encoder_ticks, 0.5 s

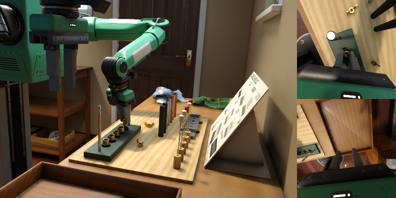R joints 114 80 -101 109 -82 100 -147, 485 -477 294, 0 0 -100, -6 -100 0, 34. L joints 92 11 -113 115 -101 84 -14, 428 15 76, 13 23 -96, 87 -49 0, 19. Torso joints 645. Base. Camera 778 -922 387, -26 94 -22, 96 28 4
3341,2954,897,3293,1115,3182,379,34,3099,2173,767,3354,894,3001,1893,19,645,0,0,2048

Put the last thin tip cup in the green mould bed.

3341,2954,897,3293,1115,3182,379,34,3089,2178,761,3353,880,2990,1892,0,645,0,0,2048
